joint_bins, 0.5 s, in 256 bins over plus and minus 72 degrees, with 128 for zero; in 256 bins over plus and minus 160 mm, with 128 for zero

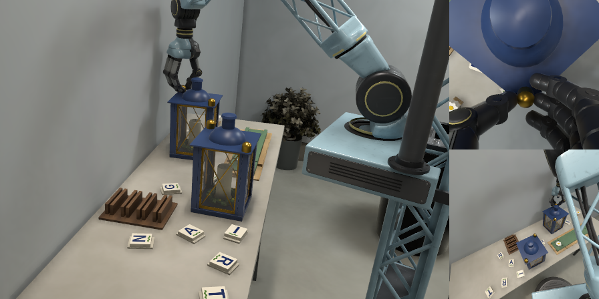R joints -15 42 -38 88 29 59 -91, 784 -127 235, 0 0 -100, 49 87 0, 21, tips 0 -21 175, 30 16 176, 0 23 178, -30 14 176. Torso joints 580. Camera -131 1209 651, 44 -81 -38, -86 -50 7

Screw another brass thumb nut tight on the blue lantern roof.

127 128 127 128 129 128 136 12 128 123 130 128 130 129 128 132 129 128 131 129 128
